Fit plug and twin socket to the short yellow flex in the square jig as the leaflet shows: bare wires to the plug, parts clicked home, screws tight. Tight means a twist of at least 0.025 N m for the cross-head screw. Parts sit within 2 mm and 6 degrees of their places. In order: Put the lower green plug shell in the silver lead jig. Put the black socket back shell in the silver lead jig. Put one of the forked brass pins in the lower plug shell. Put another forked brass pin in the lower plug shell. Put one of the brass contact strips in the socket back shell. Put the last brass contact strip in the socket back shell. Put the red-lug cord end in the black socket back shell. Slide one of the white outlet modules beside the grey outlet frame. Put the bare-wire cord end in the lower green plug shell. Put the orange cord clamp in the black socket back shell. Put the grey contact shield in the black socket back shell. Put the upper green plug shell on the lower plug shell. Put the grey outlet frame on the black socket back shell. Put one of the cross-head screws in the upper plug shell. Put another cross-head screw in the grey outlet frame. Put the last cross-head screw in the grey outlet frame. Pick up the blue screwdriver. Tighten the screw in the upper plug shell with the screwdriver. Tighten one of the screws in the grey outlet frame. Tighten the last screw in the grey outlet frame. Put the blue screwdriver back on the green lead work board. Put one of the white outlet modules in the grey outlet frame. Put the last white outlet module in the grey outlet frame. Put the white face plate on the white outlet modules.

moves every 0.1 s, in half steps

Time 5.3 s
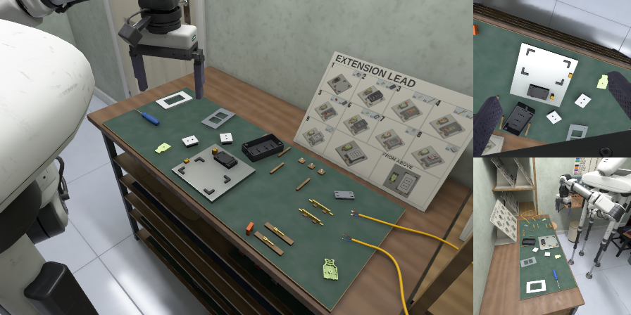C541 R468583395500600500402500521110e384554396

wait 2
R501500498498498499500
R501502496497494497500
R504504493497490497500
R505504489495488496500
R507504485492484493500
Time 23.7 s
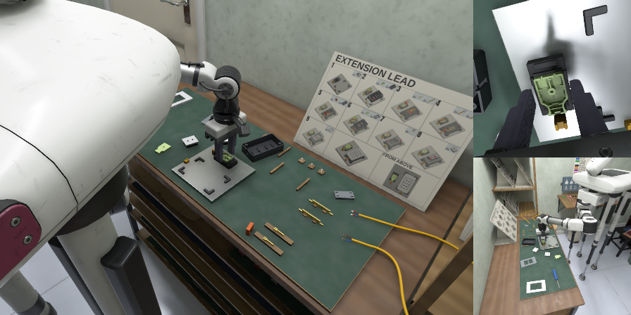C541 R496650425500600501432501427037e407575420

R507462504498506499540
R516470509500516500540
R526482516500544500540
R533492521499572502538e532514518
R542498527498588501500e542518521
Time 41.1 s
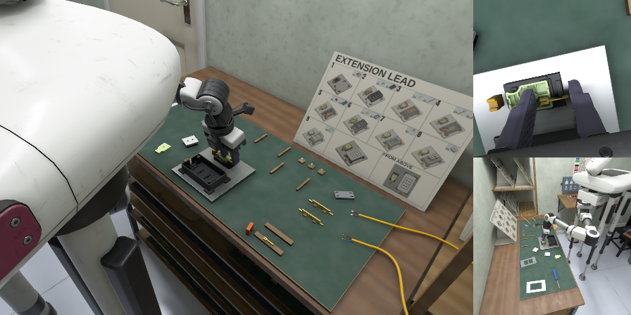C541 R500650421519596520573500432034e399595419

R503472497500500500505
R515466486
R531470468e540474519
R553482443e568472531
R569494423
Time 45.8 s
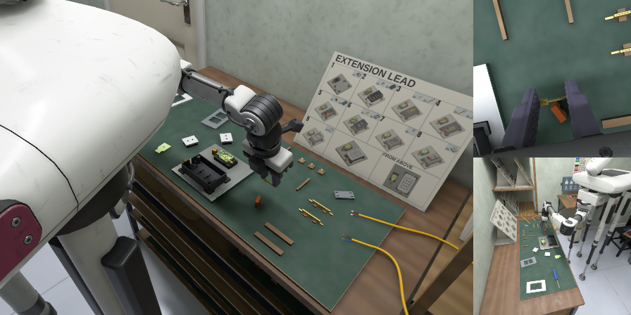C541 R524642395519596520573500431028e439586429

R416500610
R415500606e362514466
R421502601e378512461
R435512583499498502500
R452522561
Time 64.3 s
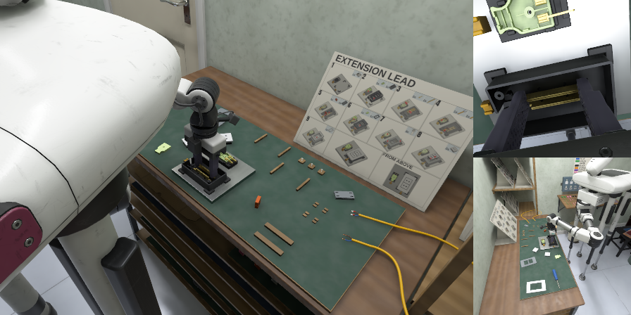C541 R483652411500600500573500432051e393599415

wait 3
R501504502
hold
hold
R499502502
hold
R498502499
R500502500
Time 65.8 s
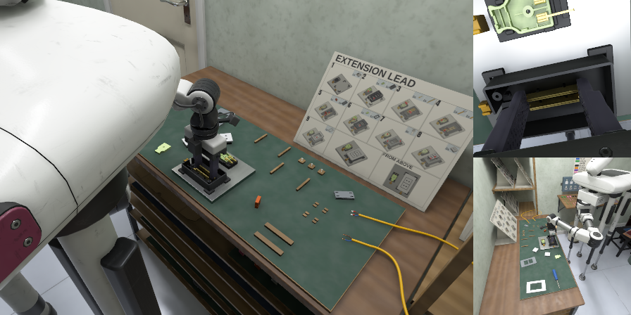C541 R483652410500600500573500432051e394599415

hold
R499500502
hold
hold
R501504502
R501506502
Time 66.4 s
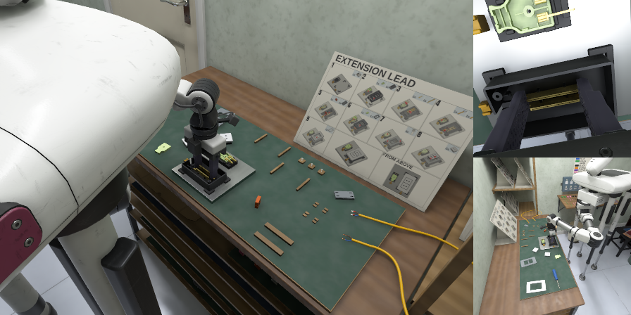C541 R483652410500600500573500432051e393600415

hold
hold
R502502501
hold
R502502501500500500510
R502502501500500500506
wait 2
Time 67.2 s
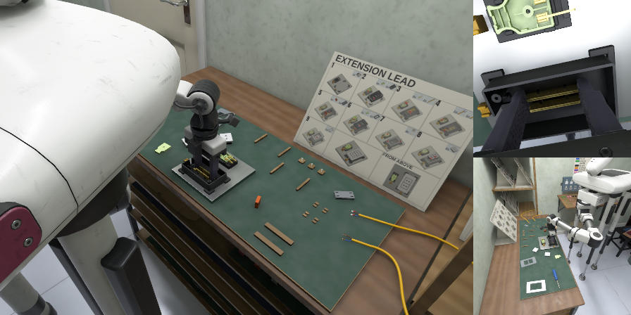C541 R483653411500600500573500432058e393600415

R500500500
hold
hold
hold
hold
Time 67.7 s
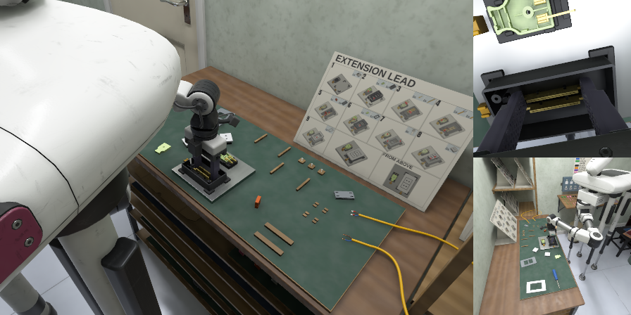C541 R483653411500600500573500432057e393600415

hold
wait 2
R500486500
R502468501
R511456497
R523458494500498500463
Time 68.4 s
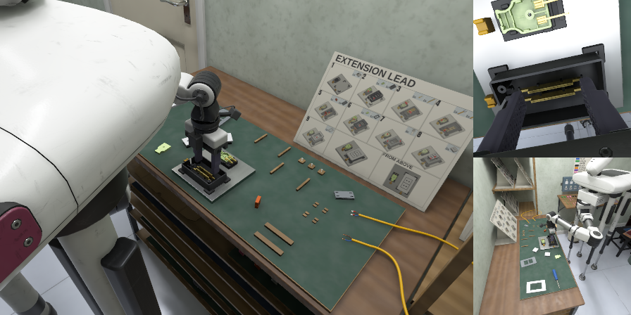C541 R485646410500600500573500432057e394597416

R534472492500484500500
R544488486500468500500
R569496479502454499500e574476537
R596498473502444499500e607472545
R617500467501436498500e633472545
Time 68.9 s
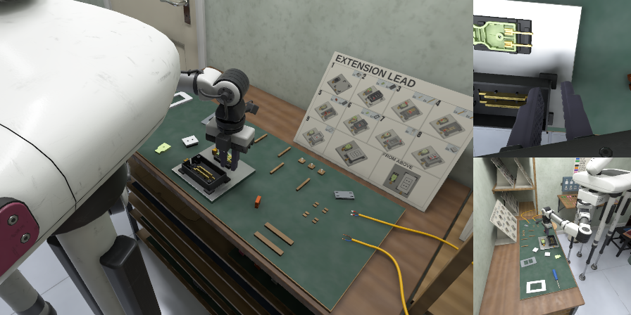C541 R502644405500600500593500463020e411591424

R624502465501432498500
R626500463501432498500
R627500461502432499500e642484514
R627500461502430499500e637480502
R626498463501430498500e633482490
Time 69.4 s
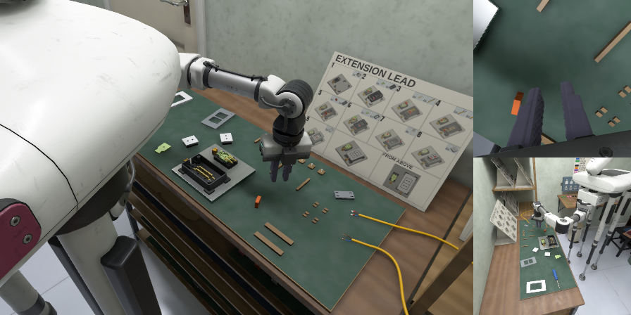C541 R535644395499600500597500523020e448587430

R626498463501430498500e629490481
R626500463501430498500e626492471
R627500461501430498500e622492462
R624498463501432496500
R614498468503438497500
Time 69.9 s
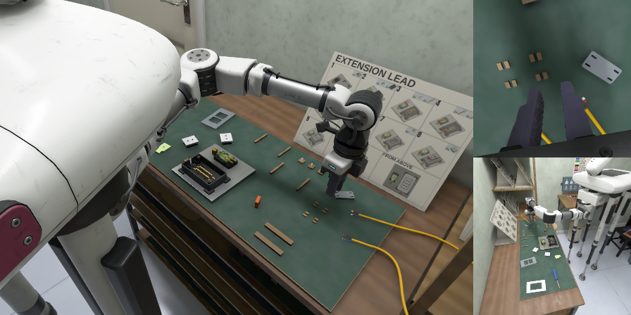C541 R567643385500600500566500575020e481584421

R598500473501446498500
R570502482501454498500e559496464
R545504489501462498500e539496474
R534514492501476498500
R531526493
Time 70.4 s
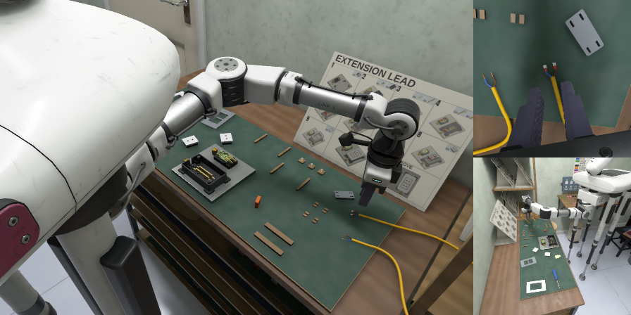C541 R582645380500600500539500592020e497585412

R520530496
R509526499
R502516501
R500506500
hold
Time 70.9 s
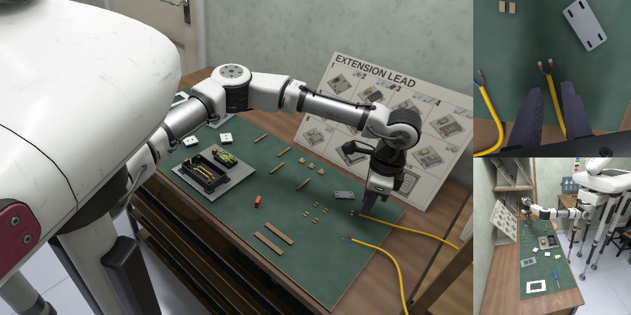C541 R584650380500600500539500592020e499588411

hold
R507506498495500488494
R512512493491498476500
R517518491486498464500e449528537
R521520487483500459500e442536539
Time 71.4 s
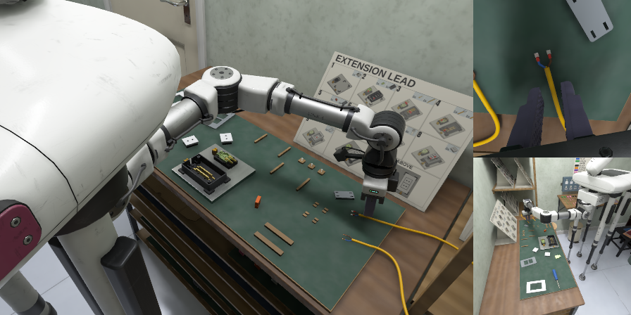C541 R587652378519598493538499592014e494592415

R517520491485500466500
R510516495491500481500
R503518497496500493500
R501516498
R500512500
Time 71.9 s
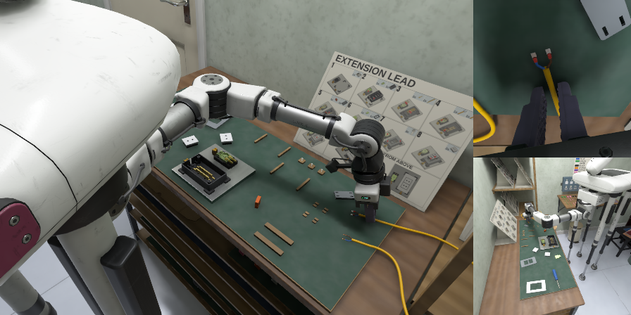C541 R588657377531594487538500592014e487598419

hold
hold
hold
R500486500
R500472500
R501468498
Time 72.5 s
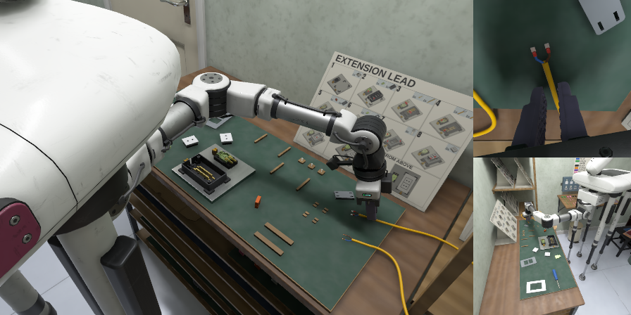C541 R589653377531594487538500592014e487598419

R500474500
R500484500
hold
hold
hold
R500490500e500488500
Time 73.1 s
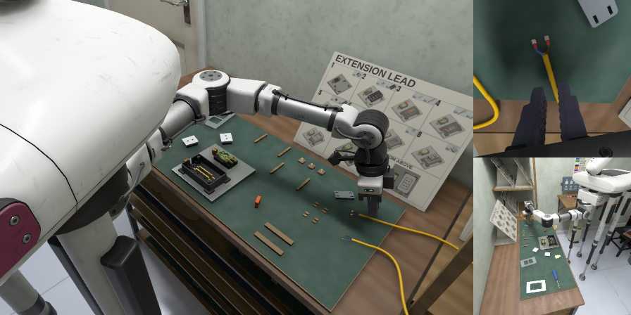C541 R588651377530594487538500592014e487596419

R498480501501500502506e501478498
R488480505507500517500
R479492508515500534500
R476494509518500543500
R477500508517500541500
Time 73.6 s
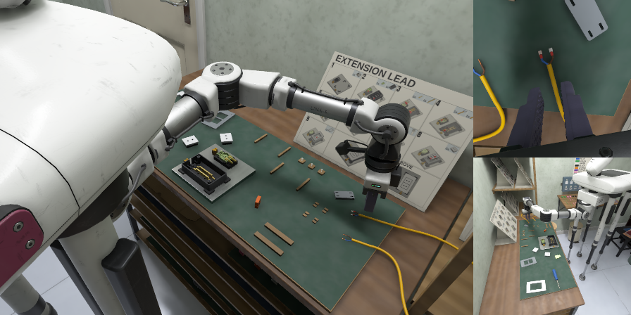C541 R584648379508600497538500592020e494589414

R484508505511500526500
R493512504
R497510503
hold
hold
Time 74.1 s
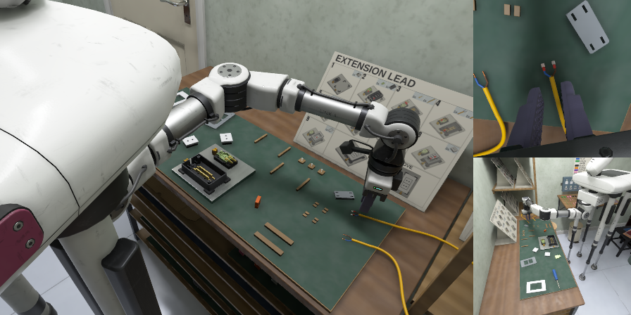C541 R583649380500600500538500592020e498588411

R507508498495500490494e486500510
R514514494491500476500e470512524
R521520492484498464500
R526520489482500457500
R521520492486500464500
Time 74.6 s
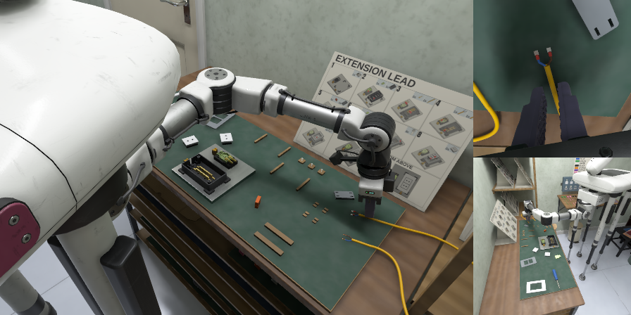C541 R587653378526596489538500592014e490594417

R514516496492500479500
R505518497497500491500
R502518499
R500512500
R500504500
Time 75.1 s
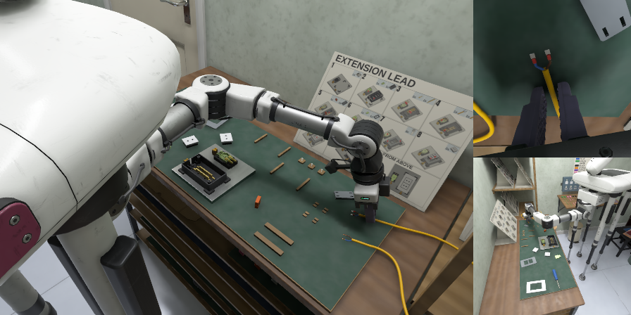C541 R589657377532594487538500593014e487599419

hold
hold
R500502500
R500506500499500502500
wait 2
R500500500
R502500501500500500486
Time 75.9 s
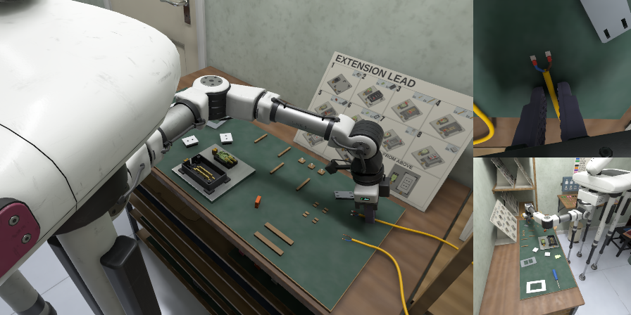C541 R589657377531594487538500593014e487600419

Re500492500
hold
hold
hold
hold
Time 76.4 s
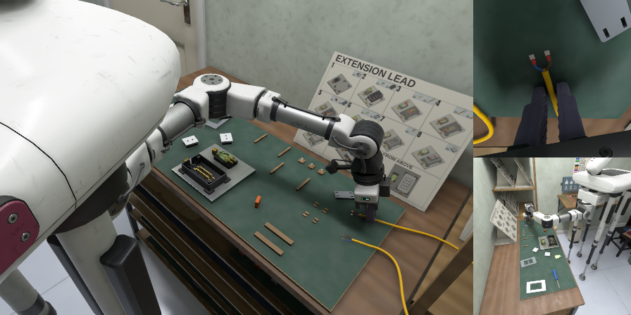C541 R589657377531594487538500593005e487599419

hold
hold
hold
hold
R500482500
R498464499
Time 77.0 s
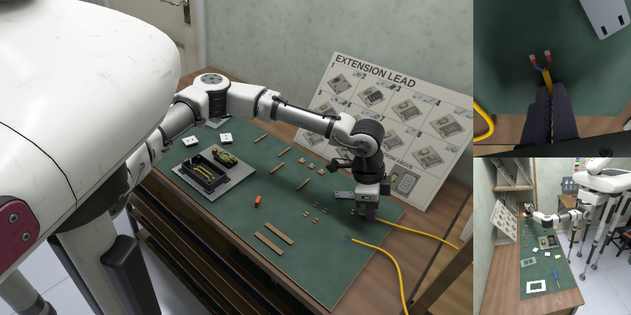C541 R589655378531594487538500593004e487598419

R493440502501502502500
R486426506502506507500e498458499
R474408515505510512500e494440498
R459400523506514514500e490436499
R443406537508516515500e473444506
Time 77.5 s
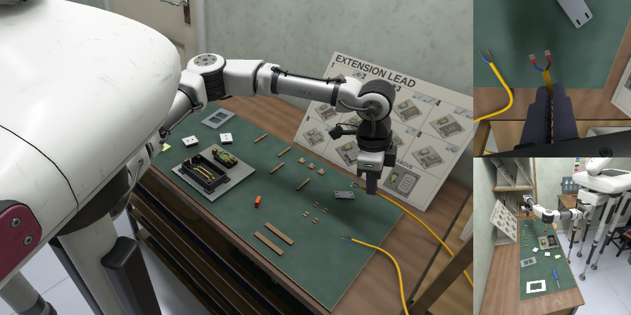C541 R582633381523597488545500589004e486586419

R427422549508518515500e456454514
R415442560508518515500e440464519
R409456566506518514500e433476521
R408466570507518512500e427482522
R409472571505516510500e425484519
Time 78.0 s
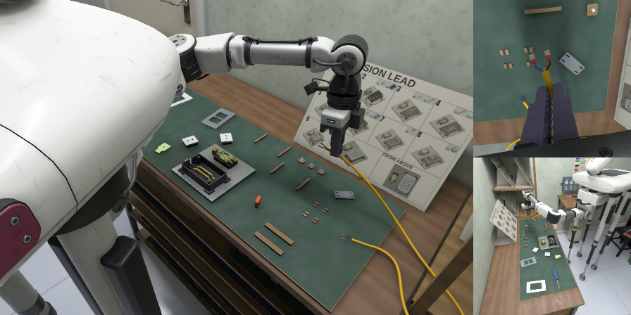C541 R560620397511599493559500581004e470578424

R416476569506514508500e426486515
R424482565504510507500e431494513
R428486564503510505500e434496509
R428488566503508505500
R428488566503508505500
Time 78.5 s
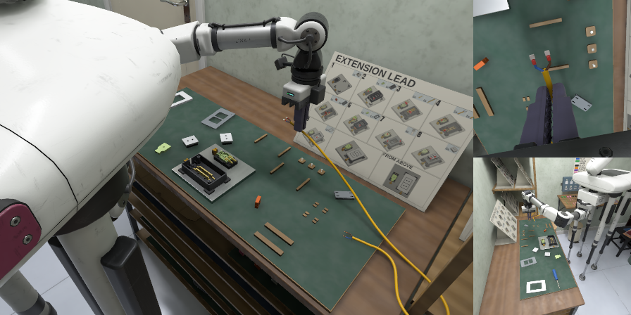C541 R541616415506600495566500575004e452576427

R430490564503508505500
R433490563503508505500e441500501
R439490557503506503500e444494498
R454492542501504502500e457490495
R471496527501504502500e473484494
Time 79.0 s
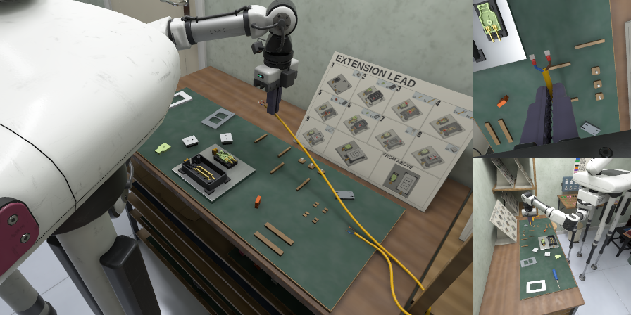C541 R526614428503600497570500571004e437576428

R487498515e485488495
Re494496498
R500500500
hold
R498500501
R491500510
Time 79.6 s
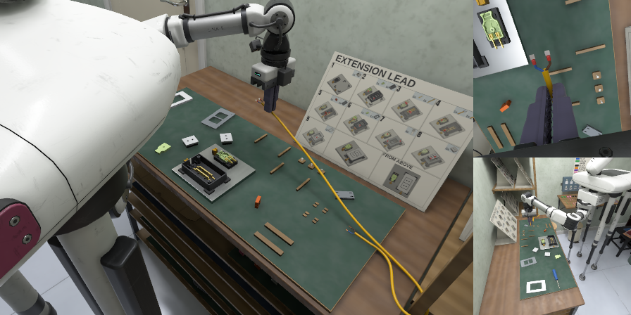C541 R524613430502600497571500571004e436574427

R480498523
R467496538502502501500
R455494551e466496494
R450494556501504502500e461486490
R447494557e461470484
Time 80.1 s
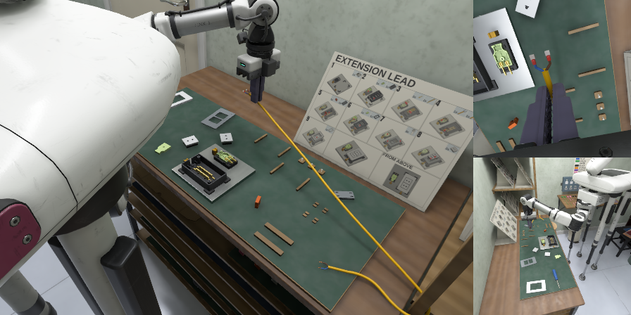C541 R515612441501600498572500569004e428574426

R450494556503502503500e465474485
R450494556503502503500e469492491
R451492556501504502500e473502494
R450494556501504502500e475498492
R450494556
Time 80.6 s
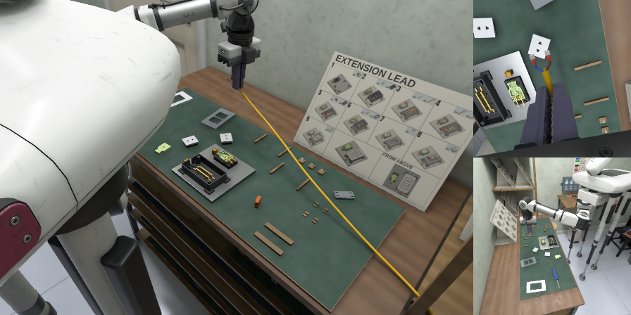C541 R502611456499600500574500567004e421571424

R450494556504502501500
R451494556502504501500
R451494556501504502500e485496493
R452494554
R456494549503502503500
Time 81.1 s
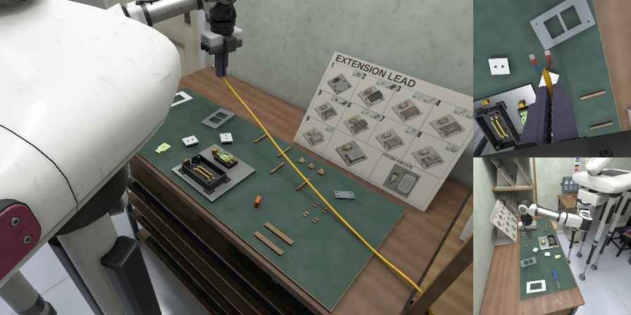C541 R489609470498600501576500565004e416571422

R466496538
R477496527502502501500
R490498514
hold
hold
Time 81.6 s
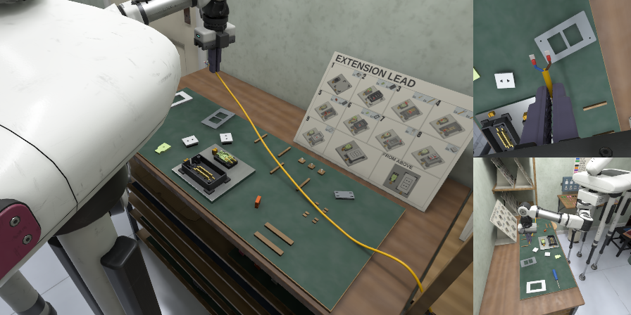C541 R485609475498600503576500565004e415572422

hold
hold
R488498511
R475494526
R462492541502500501500
R456492549503502503500e499492498
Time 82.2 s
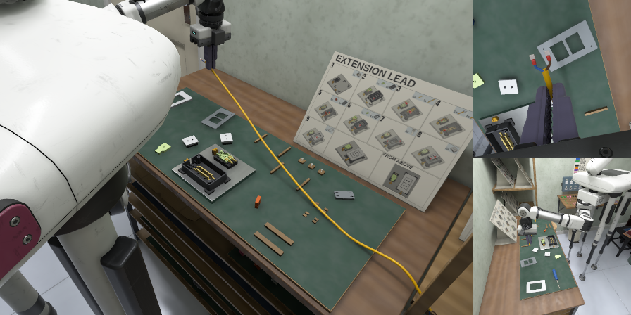C541 R480608480498600503576500565004e415572422

R453490552e501490496
R452488554503500503500e506494500
R452492554504500501500e506498502
R450492554504502501500e508496502
R450490554e512494502
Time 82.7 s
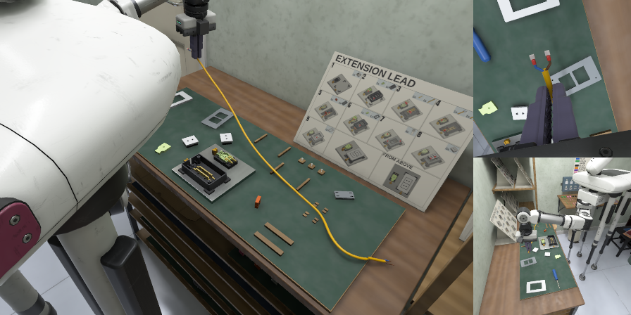C541 R468606494496600505577500564004e416571422

R452490554503500503500
R453490552503500503500
R455490551503500503500
R462492541
R472494529504500501500
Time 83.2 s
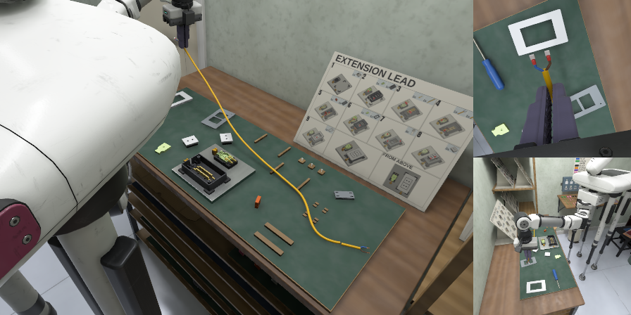C541 R456603506494600507577500564004e423570424

R487496515
R496498505
hold
hold
hold
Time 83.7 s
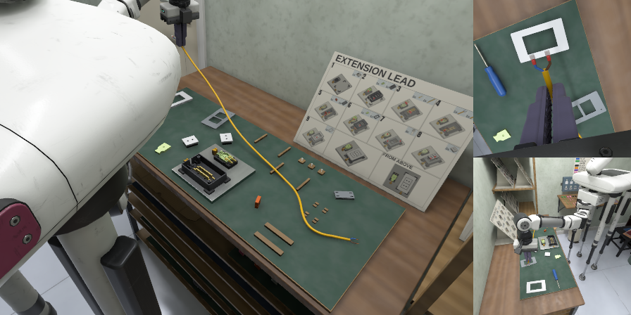C541 R454603508494599508577500563004e424570424

hold
hold
hold
hold
hold
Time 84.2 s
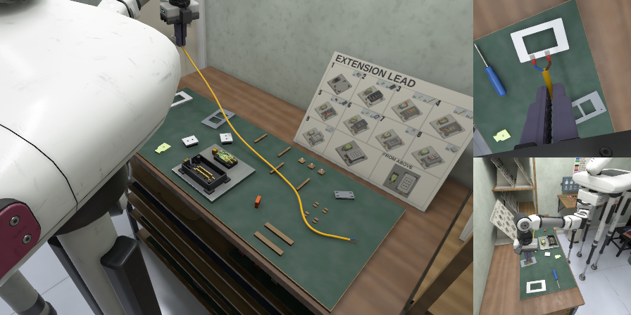C541 R454603508494599508577500563004e424570424

hold
hold
R487500488498486499500
R471500472498466499500
R446502450499440498500e424494475
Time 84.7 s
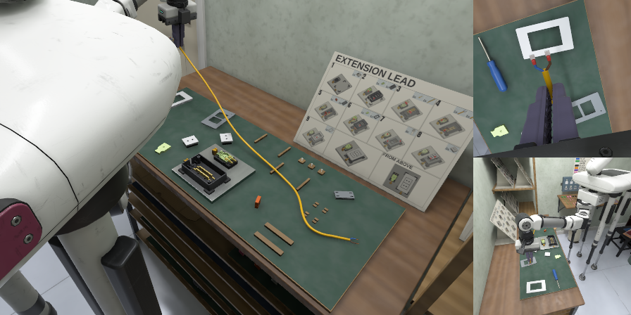C541 R452603506493600507570500571004e420570423

R431502433499418498500e405492463
R423504424497406495500e399494453
R428504422497404495500e406498451
R440510421497404495500e412504446
R458514425499406496500e424502448
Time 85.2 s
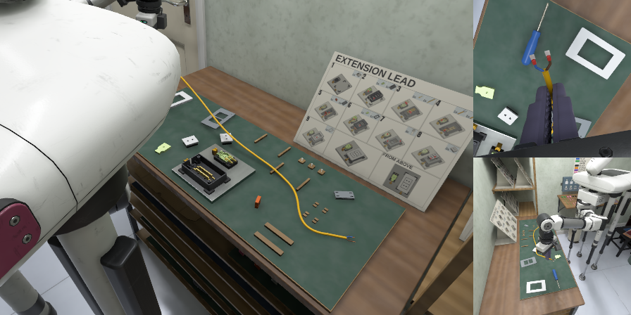C541 R434604487495600501498499600004e395569411

R477516437502416494500e441502455
R495516448502426492500e453502461
R509522450505422491500e455504461
R518526449507412490500e453502454
R529530446512406489500e456500453
